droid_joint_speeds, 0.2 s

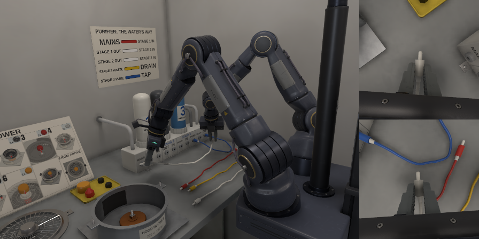R joints -41 42 -29 103 -29 45 99, 480 -144 98, 16 -30 -94, -87 -49 1, 13. L joints -25 41 -24 96 -33 41 79, 543 222 97, 23 26 -94, 76 -65 0, 13. Torso joints 511. Base. Camera -204 792 528, 67 -69 -27, -73 -68 -6

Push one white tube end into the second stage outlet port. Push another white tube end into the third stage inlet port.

[0.22, -0.13, 0.15, 0.03, -0.18, -0.23, -0.63, 1.00, -0.03, -0.04, 0.15, 0.08, -0.11, -0.13, -0.34, 1.00, 0.000, 0.000, 0.000, 0.00]
